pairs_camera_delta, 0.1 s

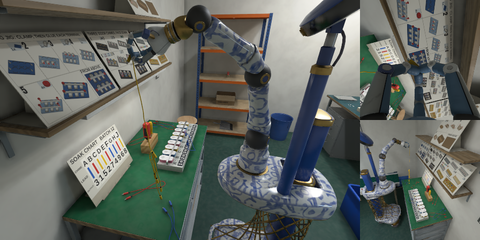R -168 -225 652, -89 28 37, -13 -91 38, 1, tips 0 -9 130, 8 2 134, -9 1 134. Base. Camera 837, 0 -90 -43

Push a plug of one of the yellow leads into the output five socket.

position x=+11 y=+11 z=+20 rotation rx=+1.6 ry=-0.8 rz=-2.7 grip=-1 thumb thumb_x=+0 thumb_y=+2 thumb_z=-2 index index_x=-13 index_y=-4 index_z=-9 middle middle_x=+13 middle_y=-4 middle_z=-9 | base forward=+0 left=+0 turn_left=+0.0
